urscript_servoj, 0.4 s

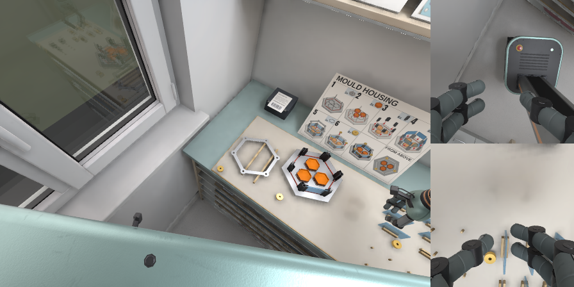R joints -19 62 93 61 -72 26, 353 -535 135, 2 0 -100, 92 -39 2, 18, tips 0 -18 146, 12 17 147, -12 17 147. L joints -55 1 136 1 -81 91, 131 240 107, 0 0 -100, 0 -100 0, 38, tips 0 28 146, 12 -27 147, -12 -27 147. Torso joints 930. Base. Camera 118 9 826, 51 8 -86, 15 -99 0
servoj([-0.3254, 1.0833, 1.6240, 1.0616, -1.2535, 0.4557]) # right
rq_move(218) # right
set_thumb([0.000, -0.018, 0.146]) # right
set_index([0.012, 0.017, 0.147]) # right
set_middle([-0.012, 0.017, 0.147]) # right
servoj([-0.9629, 0.0220, 2.3707, 0.0115, -1.4076, 1.5876]) # left
rq_move(177) # left
set_thumb([0.000, 0.028, 0.146]) # left
set_index([0.012, -0.027, 0.147]) # left
set_middle([-0.012, -0.027, 0.147]) # left
set_torso([0.930])
set_base([0.000, 0.000, 0.0000])

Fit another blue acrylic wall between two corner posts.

servoj([-0.3196, 1.0851, 1.3751, 1.1496, -1.1562, 0.3218]) # right
rq_move(217) # right
set_index([0.012, 0.018, 0.147]) # right
set_middle([-0.012, 0.016, 0.147]) # right
servoj([-0.9623, 0.0236, 2.3706, 0.0121, -1.4082, 1.5888]) # left
set_base([0.000, 0.000, 0.0001])
